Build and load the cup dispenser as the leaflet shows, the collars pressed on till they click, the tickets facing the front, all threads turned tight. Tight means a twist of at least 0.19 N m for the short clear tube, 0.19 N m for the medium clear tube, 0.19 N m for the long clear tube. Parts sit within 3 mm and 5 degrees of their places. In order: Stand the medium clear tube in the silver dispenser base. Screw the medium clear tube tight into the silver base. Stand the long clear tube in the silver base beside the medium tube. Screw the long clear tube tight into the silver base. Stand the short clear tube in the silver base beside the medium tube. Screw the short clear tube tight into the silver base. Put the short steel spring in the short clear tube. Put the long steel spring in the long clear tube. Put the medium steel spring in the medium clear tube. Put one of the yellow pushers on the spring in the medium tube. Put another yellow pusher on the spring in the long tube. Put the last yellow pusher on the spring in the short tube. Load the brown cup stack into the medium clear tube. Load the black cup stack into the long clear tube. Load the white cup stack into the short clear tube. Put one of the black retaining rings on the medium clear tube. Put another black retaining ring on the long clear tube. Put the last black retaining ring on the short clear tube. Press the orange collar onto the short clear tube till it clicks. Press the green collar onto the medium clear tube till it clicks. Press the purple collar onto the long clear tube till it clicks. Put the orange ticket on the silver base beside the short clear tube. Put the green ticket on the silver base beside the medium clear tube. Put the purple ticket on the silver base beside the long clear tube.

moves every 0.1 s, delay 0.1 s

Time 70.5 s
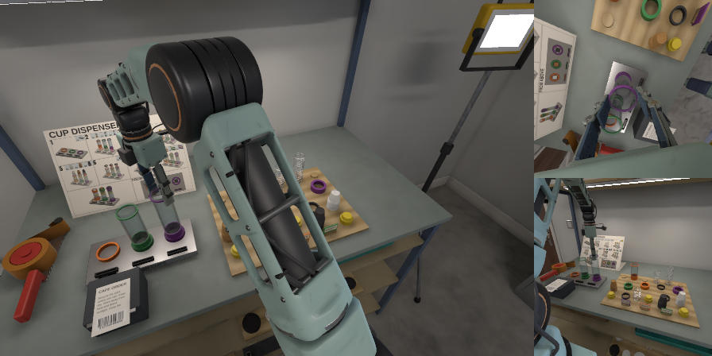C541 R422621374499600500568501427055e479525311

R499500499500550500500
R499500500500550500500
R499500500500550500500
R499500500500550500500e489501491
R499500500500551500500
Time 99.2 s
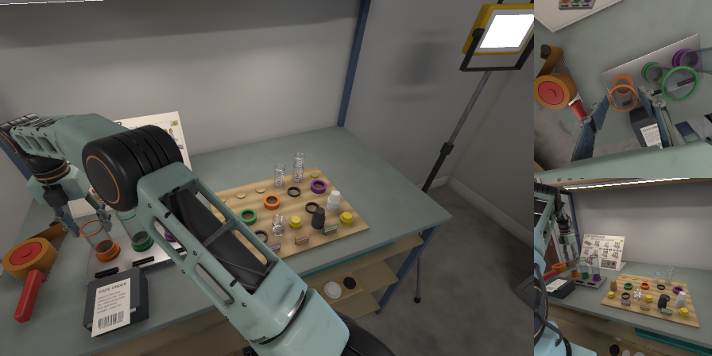C541 R378635356499600499590501544066e454551314

R500500500500489501500
hold
hold
R500500500500500500482
hold
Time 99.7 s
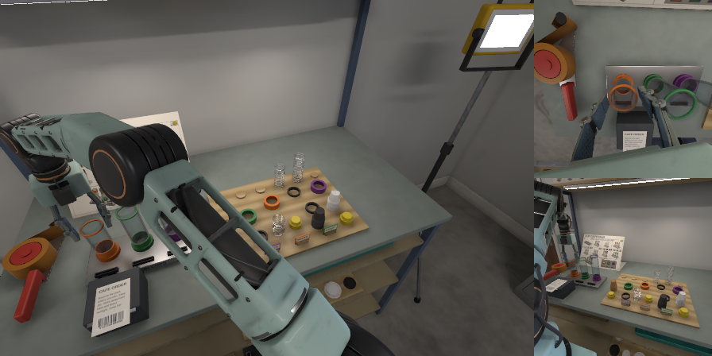C541 R378635356499600500580501559066e455550315

R500500500
hold
R499500500500504500500
R499500500500523500500
R499501500500544500500
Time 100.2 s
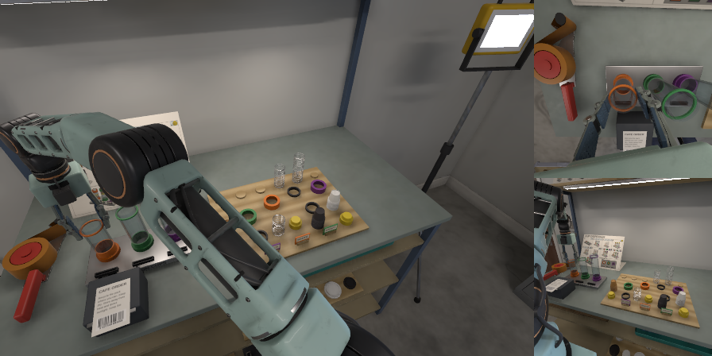C541 R378635356499600500584501554055e454550314

R499501500500553500504
R500501500500554500500
R500501500500553500500
R500500500500554500500
R500500500500554500500
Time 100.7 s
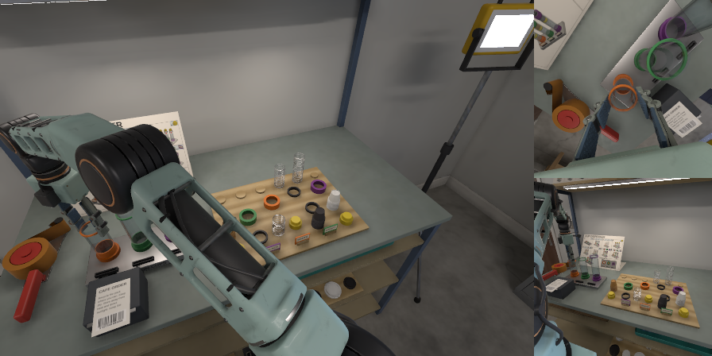C541 R378635356499600500591501459055e452550311

R500500500500554500500
R500500500500554500500
R500500500500554500500
R500500500500554500500
R500500500500554500500
